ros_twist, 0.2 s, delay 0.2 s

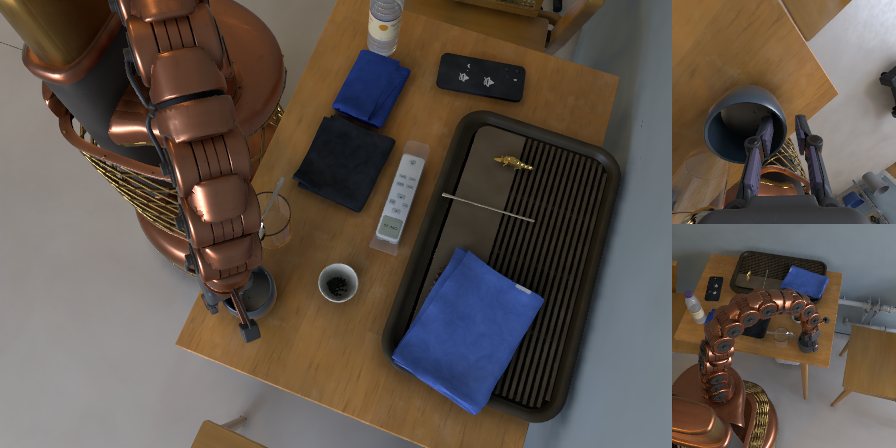R 315 -405 57, -14 -16 -98, -63 -75 21, 29. Camera 563 -518 999, -12 30 -94, 93 36 -1

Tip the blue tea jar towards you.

twist: {linear: {x: 0.000, y: 0.000, z: 0.000}, angular: {x: 0.00, y: 0.00, z: 0.00}}
gripper: {position: 0.000}
